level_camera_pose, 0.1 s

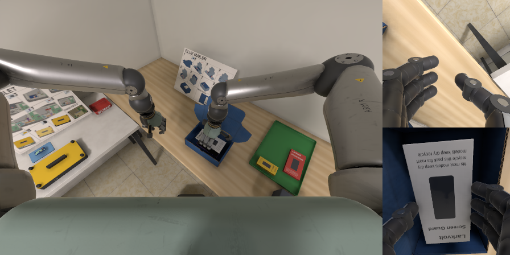R 103 604 328, 0 100 0, -60 0 -80, 69, tips 0 -46 145, 23 40 147, 0 40 147, -23 40 147. L -177 546 360, -2 99 17, -100 -1 -3, 22, tips 0 21 145, 23 -19 147, 0 -19 147, -23 -19 147. Base. Head 0 56. Camera 700, 0 83 56, 100 0 0
R526651332500600500440500420069t500500500i500500500m500500500r500500500 L456636340498599517400499497022t500500500i500500500m500500500r500500500 B500500500 E500500

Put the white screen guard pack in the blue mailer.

R526660333500600501440501420054t500509499i500495500m500495500r500495500
